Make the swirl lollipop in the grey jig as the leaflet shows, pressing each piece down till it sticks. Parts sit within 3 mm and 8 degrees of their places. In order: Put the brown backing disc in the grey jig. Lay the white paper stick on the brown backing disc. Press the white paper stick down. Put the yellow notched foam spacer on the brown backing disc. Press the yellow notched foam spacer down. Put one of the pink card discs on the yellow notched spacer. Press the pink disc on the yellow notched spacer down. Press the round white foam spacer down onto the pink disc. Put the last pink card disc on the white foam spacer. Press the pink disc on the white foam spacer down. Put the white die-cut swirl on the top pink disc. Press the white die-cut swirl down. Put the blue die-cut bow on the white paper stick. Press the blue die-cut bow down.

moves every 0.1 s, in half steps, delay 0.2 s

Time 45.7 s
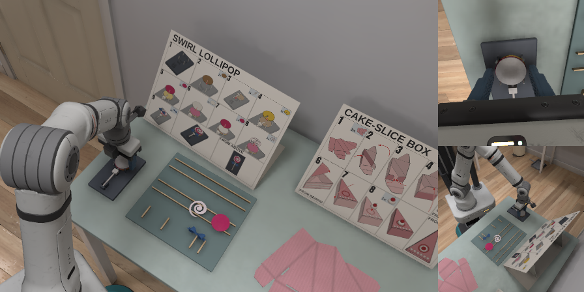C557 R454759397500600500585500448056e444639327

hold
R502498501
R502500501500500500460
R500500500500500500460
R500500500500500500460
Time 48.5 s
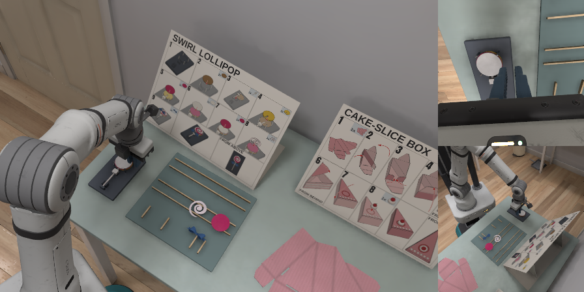C557 R469749387499600500585501448026e447635317

R594500441498500499500
R593500442
R593500442
R594500441
R594500441
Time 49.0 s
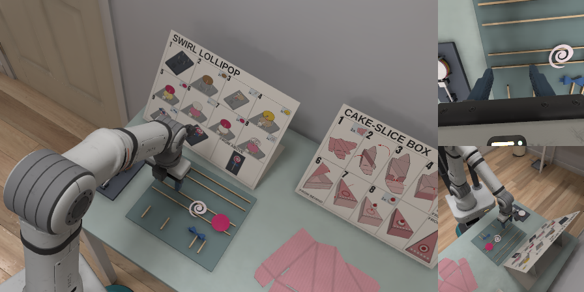C557 R492749374499600500585501448061e454634311

R590502443
R584504448
R576506452
R568512459
R558518466
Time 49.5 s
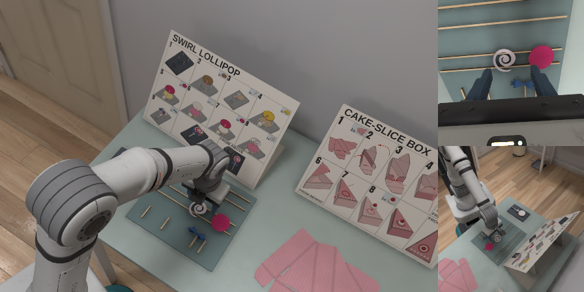C557 R517750358499600500585501448061e462635308

R540524477
R521526486
R508516493
hold
hold
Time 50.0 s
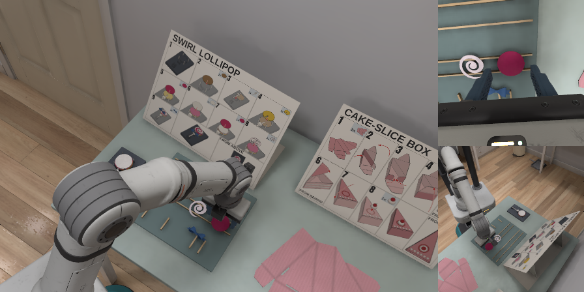C557 R524755354500600500585500448061e469637309

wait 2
R499508502
R499516502
R499520502
R499518502
R499518502
